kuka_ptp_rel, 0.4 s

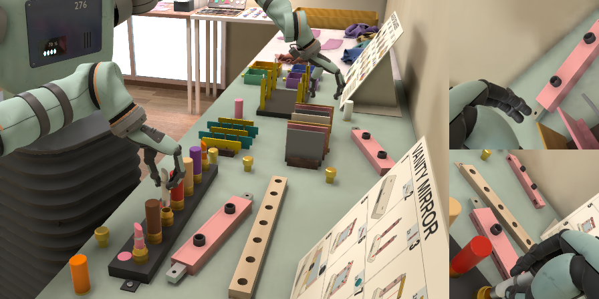R joints 58 51 -61 131 63 -94 92, 422 -79 110, 0 0 -100, 91 41 0, 8, tips 12 29 105, 19 50 105, 5 50 105. L joints 93 100 -114 101 67 -39 84, 488 522 121, 0 -2 -100, -89 -46 0, 49, tips 13 -8 105, 20 -70 106, 5 -70 105. Torso joints 221. Base. Camera 889 -613 513, -48 76 -43, 84 54 1

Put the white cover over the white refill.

R: PTP_REL {A1 -0.13, A2 -0.04, A3 -0.06, A4 -0.09, A5 -0.18, A6 0.13, A7 -0.09}
R: GRIP(0.0)
L: PTP_REL {A1 -2.77, A2 -5.94, A3 -4.32, A4 -21.68, A5 17.97, A6 9.74, A7 -18.88}
L: GRIP(48.6)
